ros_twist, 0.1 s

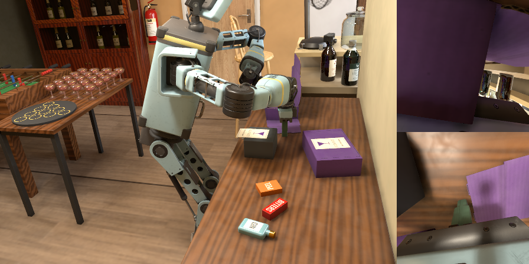R 439 -256 12, -1 0 -100, 2 100 0, 0. L 484 114 50, 89 -3 -45, 3 100 -1, 2. Base. Camera 289 -1592 675, -14 89 -43, 99 11 -10

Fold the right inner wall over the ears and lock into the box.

right_twist: {linear: {x: 0.016, y: 0.044, z: 0.005}, angular: {x: -0.01, y: 0.00, z: 0.04}}
right_gripper: {position: 0.000}
left_twist: {linear: {x: 0.000, y: 0.000, z: 0.000}, angular: {x: 0.00, y: 0.00, z: 0.00}}
left_gripper: {position: 0.000}
cmd_vel: {linear: {x: 0.000, y: 0.000}, angular: {z: 0.00}}
